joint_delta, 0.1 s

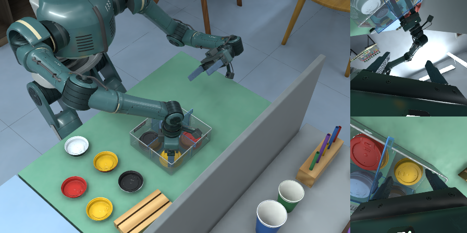R joints 99 12 -124 74 -71 62 15, 524 -67 815, 0 0 -100, 65 -76 0, 86. L joints 24 31 -5 93 -59 84 -111, 459 162 988, 1 -100 0, 71 0 71, 95. Torso joints 342. Base. Camera 1116 -802 2072, -41 52 -75, 76 65 3

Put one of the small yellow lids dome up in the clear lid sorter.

R557513513524534538495500 B500500500
